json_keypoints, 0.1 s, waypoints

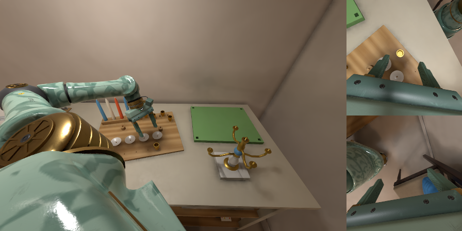R 304 -399 772, 0 0 -100, 58 -82 0, 110. L 285 449 951, 5 -43 -90, -99 -12 0, 72. Base. Head 50 41. Camera 117 65 1390, 48 58 -66, 77 -64 0
{"right": {"points": [303.4, -399.2, 891.7, 266.0, -346.1, 771.6, 341.3, -452.1, 771.7]}, "left": {"points": [278.9, 501.2, 1059.3, 239.7, 443.6, 951.3, 330.8, 454.9, 951.3]}, "base": [0.0, 0.0, 0.000], "head": [0.874, 0.717]}

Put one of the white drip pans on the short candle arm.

{"right": {"points": [303.3, -398.8, 891.9, 266.7, -345.7, 771.6, 341.0, -452.4, 772.2]}, "left": {"points": [223.0, 553.3, 1041.3, 186.5, 493.9, 933.3, 276.7, 510.9, 932.5]}, "base": [0.0, 0.2, 0.000], "head": [0.870, 0.717]}
